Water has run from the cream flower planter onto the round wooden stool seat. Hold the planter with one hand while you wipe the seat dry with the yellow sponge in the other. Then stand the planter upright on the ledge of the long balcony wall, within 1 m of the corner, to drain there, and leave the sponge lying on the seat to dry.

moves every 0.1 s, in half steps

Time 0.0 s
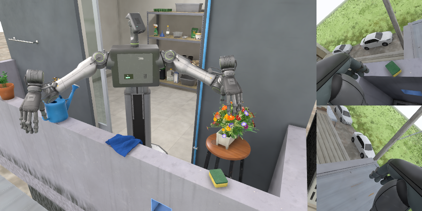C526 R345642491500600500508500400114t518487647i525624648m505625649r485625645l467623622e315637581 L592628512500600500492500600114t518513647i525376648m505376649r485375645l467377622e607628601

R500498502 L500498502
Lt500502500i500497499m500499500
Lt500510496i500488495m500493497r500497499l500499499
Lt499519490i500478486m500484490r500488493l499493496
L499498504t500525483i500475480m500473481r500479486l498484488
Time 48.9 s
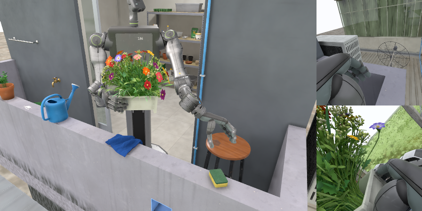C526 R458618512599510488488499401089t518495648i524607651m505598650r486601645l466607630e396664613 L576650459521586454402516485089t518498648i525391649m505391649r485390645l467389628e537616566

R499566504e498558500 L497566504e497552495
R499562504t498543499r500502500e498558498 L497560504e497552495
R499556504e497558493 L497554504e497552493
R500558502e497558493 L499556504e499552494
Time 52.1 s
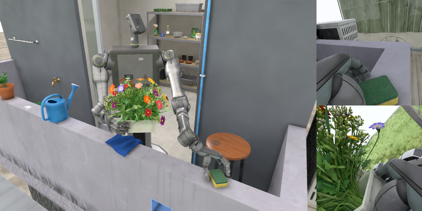C526 R458652512599510488488499401089t518495648i525607651m505598650r485602645l467606630e396700613 L576699458520587456402515484089t518498648i525391649m505391649r485390645l467389628e535650565

Lt500493500i500505500m500506500r500506500l500505502
Rr500502500 Lt500490500i500508500m500509500r500509500l500508502
Lt500489500i500510500m500511500r500511500l500510501
Lt500489500i500511500m500511500r500511500l500511500
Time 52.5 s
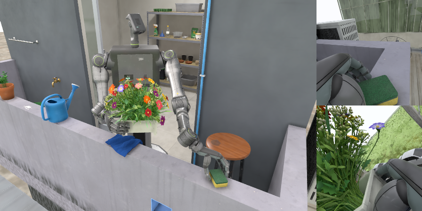C526 R458652512599510488488499401089t518495648i525607651m505598650r485602645l467605630e396700613 L576699458520587456402515484067t518486648i525400649m505402649r485401645l468400630e535650565

Rr500499500l498493502 Lt500489500i500511500m500511500r500511500l500510499
Rr500496500 Lt500490500i500511500m500511500r500510500l500510500
Li500505500m500505500r500505500l500504500
Rr500502500 Lt500502500i500506500m500505500r500505500l500503500
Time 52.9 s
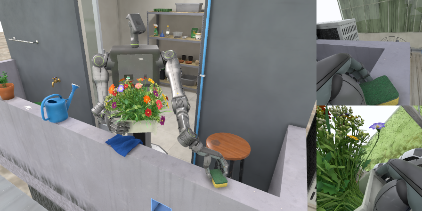C526 R458652512599510488488499401089t518495648i525607651m505598650r485600645l467606630e396700613 L576699458520587456402515484053t518481648i525410650m505410650r485411645l468410630e535650565

Lt500490499i500507499m500504499r500506500l500504500
Lt501473495i500515497m500509498l499505500
Rr500498500l499492502 Lt503456487i499522494m500512496r500505500
Rr500495500 L499492504t503459487i499522495m500513497r500506500l500504500
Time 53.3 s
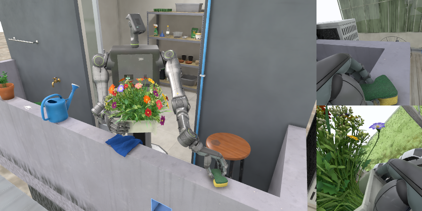C526 R458652512599510488488499401089t518495648i525607651m505598650r485601645l467606630e396700613 L576699458520587456402515484027t520463645i524420648m505417648r485415645l467415630e535650565

L499480504t502473491i500516496r500508500l500506500
Rr500503500l499493502 L499464504t500488497i500511498m500508499r500509499l500507500
L499448504t499496500i500508499r500508499l500506500
L499438506t498499501i500505500m501505500r501507499l500504500
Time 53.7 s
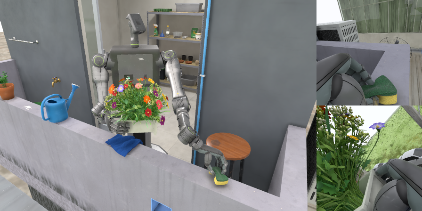C526 R458652512599510488488499401089t518495648i525607651m505598650r485603645l467607630e396700613 L576694458520587456402515484025t521464647i525422649m504421648r484421645l467422630e535650565

Rm501488499r500498500 L499438504t498499500r501507499l500504500
Rr500494500 L499448504t498497500i500504500
L497466504t498496499
R500498502r500503500 Lt499495499i500503499m500503499l500501500
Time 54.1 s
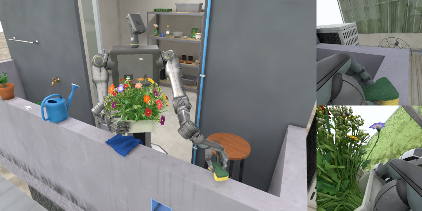C526 R458652512599510488488499401089t518495648i525607651m505598650r485599645l467606630e396700613 L576687459520587456402515484034t519473649i525422650m505422649r485424645l467425630e537650565

L497492504t499494499i500503499m500503500r500504499l500501500
Lt499493499
Rr500498500 Lt499493499
Rr500494500 Lt499493499
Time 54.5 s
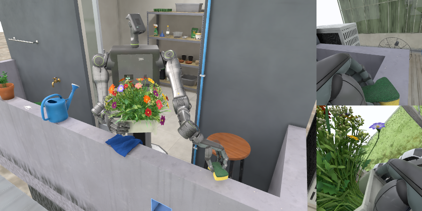C526 R458652512599510488488499401089t518495648i525607651m505598650r485602645l467606630e396700613 L575686459520587456402515484036t519476649i525421649m505422650r485425645l467426630e537650565

L503496509i500503500m500502499
Rr500503500 L511494522500498500500
L522492544500496500500t499492499
L530490571502494502500i500503499
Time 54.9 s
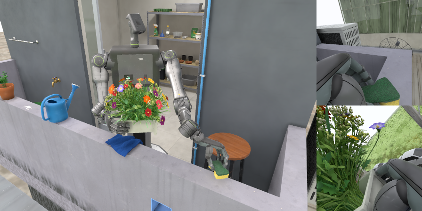C526 R458652512599510488488499401089t518495648i525607651m505598650r485602645l467606630e396700613 L577686462521587456403515483038t519477649i525421650m505421650r485425645l467426630e538653567

Rr500498500 L534492598502492502500
Rr500494500 L529496618t499492499
L523504631500494500500
Rr500503500 L512514639500496498500
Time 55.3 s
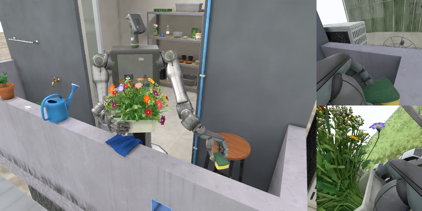C526 R458652512599510488488499401089t518495648i525607651m505598650r485599645l467606630e396700613 L582686480522588457403514480038t519477649i525421650m505421650r485425645l467426630e544666578

L503522644499498496500
L492532646497498491500
Rr500498500 L486542646494498489500
Rr500495500 L479554642490496484500
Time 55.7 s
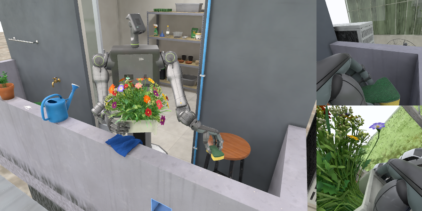C526 R458652512599510488488499401089t518495648i525607651m505598650r485602645l467606630e396700613 L581691502526586455404517478038t519477649i525420650m505421650r485425645l467426630e545683596

L477562638489494480500
Rr500503500 L474574632487492476500
L477584626485492476500
L488590622485490478500
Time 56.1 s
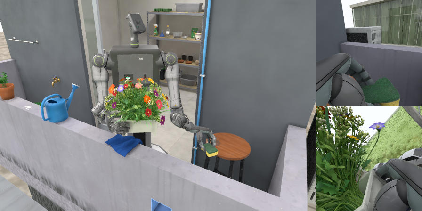C526 R458652512599510488488499401089t518495648i525607651m505598650r485603645l467606630e396700613 L578702522537579451407527473038t519477649i525420650m505421650r485425645l467426630e534697619

Rt498543499i501492501r500497500 L502592620489488482500
Rr500494500 L525582617491484491500
L545570618494482499500
Rr500503500 L563556617495478505500
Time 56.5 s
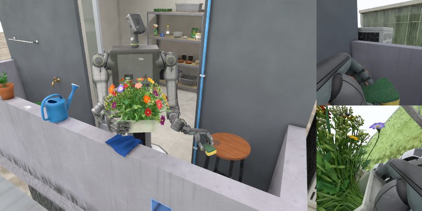C526 R458652512599510488488499401090t519495648i525607651m505598650r485599645l467606630e396700613 L582715540545574450411530464038t519477649i525420650m505421650r485425645l467426630e528704639

L573546618499476510500
L577534619500474514500
Rr500499500 L579528619502472516500
Rr500496500 L579522621504472517500
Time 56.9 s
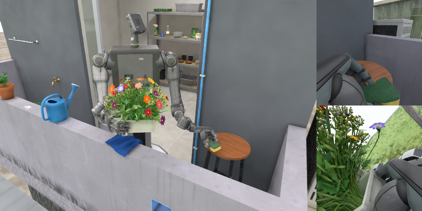C526 R458652512599510488488499401090t519495648i525607651m505598650r485602645l467606630e396700613 L595721559546577456415523452038t519477649i525420650m505421650r485425645l467426630e539704652

L577520623506472517500
Rr500502500 L573518622507472519500
L565518621509472520500
L555522607511476518500
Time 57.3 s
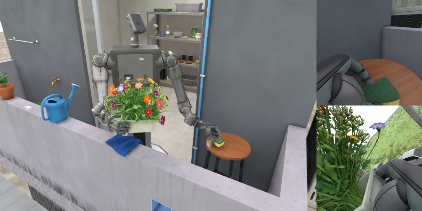C526 R458652512599510488488499401090t519495648i525607651m505598650r485602645l467606630e396700613 L606725578544583465421516441038t519477649i525420650m505421650r485425645l467426630e554701664

Ri501491501r500498500 L543528591512480516500
Rr500496500 L529532565510486512500
L516534541
Rr500503500 L505528523
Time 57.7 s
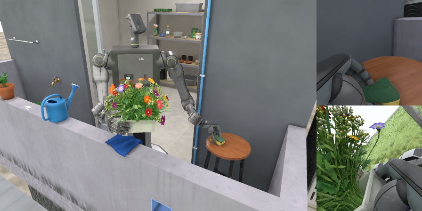C526 R458652512599510488488499401090t519495648i525607651m505598650r485599645l467606630e396700613 L611730589541587472425515436038t519477649i525420650m505421650r485425645l467426630e563698670

L500520510
hold
Rr500497500
Rt497543499r500495499
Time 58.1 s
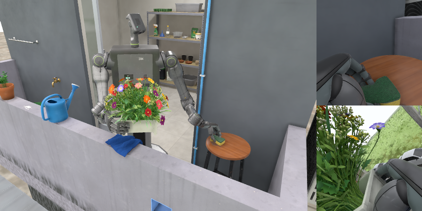C526 R458652512599510488488499401090t519495648i525607651m505598650r485601645l467606630e396699613 L611731589541587473425515436039t519477649i525420650m505421650r485426645l467426630e562698671

hold
Rr500503500 L498506502
hold
L496506501
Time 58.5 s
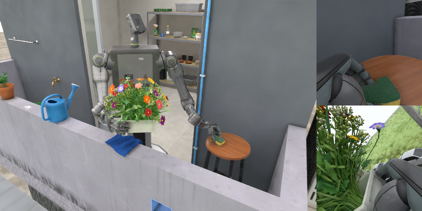C526 R458652512599510488488499401090t518495648i525607651m505598650r485602645l467606630e396700613 L611731589541587473425515436039t519477649i525420650m505421650r485426645l467426630e562698671

Rr500499500 L484506496
Rr500496500 L470506485
L464506468
Rr500502500 L465506452
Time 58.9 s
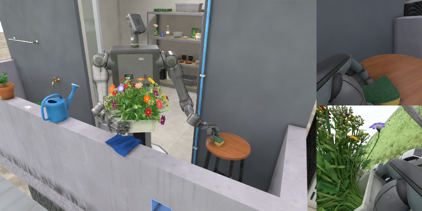C526 R458652513599510488488499401090t518495648i525607651m505598650r485600645l467606630e396700613 L608731587541587474425516436039t519477649i525420650m505421650r485423645l467426630e559699669

L487506441
L511506441
Rr500498500 L539506457
Rr500495500 L556506480498500502500
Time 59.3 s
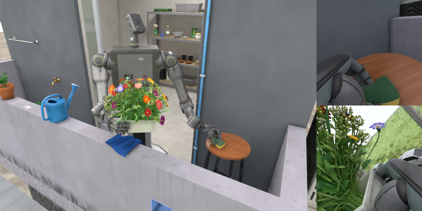C526 R457652512599510488488499401090t518495648i525607651m505598650r485601645l467606630e396700613 L609732579541587474425516436039t519477649i525420650m505421650r485426644l467426630e559699661

L555506512
Rr500503500 L545504539r500499501
L518504557
L491504561r500497501
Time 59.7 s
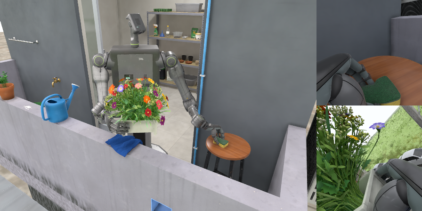C526 R458652512599510488488499401090t518495648i525607651m505598650r485603645l467606630e396700613 L615732584540588474425515435039t520478649i525420650m505422649r486428644l467426630e566696664

Rr500498500 L463504547
Rr500494500 L444504524
L442504493r499499500
Rr500503500 L450506466
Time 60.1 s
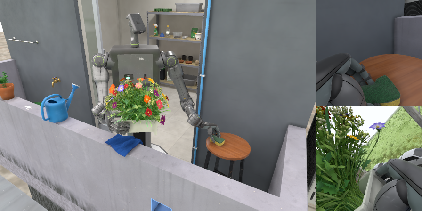C526 R458652512599510488488499401090t518495648i525607651m505598650r485599645l467606630e396700613 L608732587541587474425515435039t519477649i525420650m505421650r485422645l467426630e561699669

L475504448r500501500
L503504440r500501500
Rr500498500 L532504446
Rr500494500 L557504458
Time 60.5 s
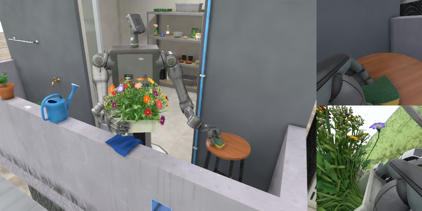C526 R457652512599510488488499401090t518495648i525607651m505598650r485602645l467606630e396700613 L609732579541588474425516435039t519477649i525420650m505421650r485421645l467426630e559700661

L573504472
Rr500503500 L584502482
L587502489
L588500491
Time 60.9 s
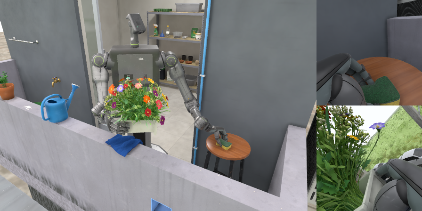C526 R458652512599510488488499401090t518495648i525607651m505598650r485603645l467606630e396700613 L621732576540588474425515435039t519477649i525420650m505421650r485423644l467426630e569695657

R500498502r500498500 L586500491
Rr500494500 L578500491
L557500494
Rr500503500
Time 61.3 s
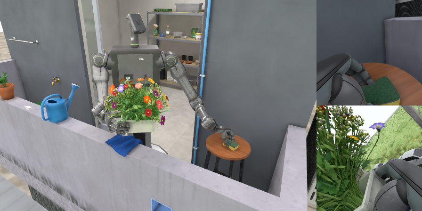C526 R458652512599510488488499401090t518495648i525607651m505598650r485599645l467606630e396700613 L632732575540588474425515435039t519477649i525420650m505421650r485422645l467426630e579690656

hold
hold
Rr500498500
Rr500495500 L500500500
